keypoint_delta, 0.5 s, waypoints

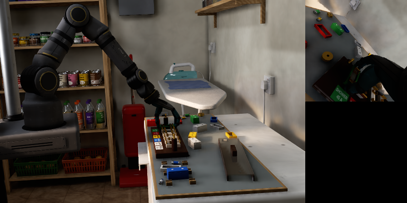R 40 352 1362, 0 100 0, 100 0 5, 52, tips 13 8 104, 20 72 105, 6 72 105. Base. Camera 399, -1 18 98, 100 4 0

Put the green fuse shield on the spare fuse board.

R499508500515500501486500499t501515499i499493500m499492499
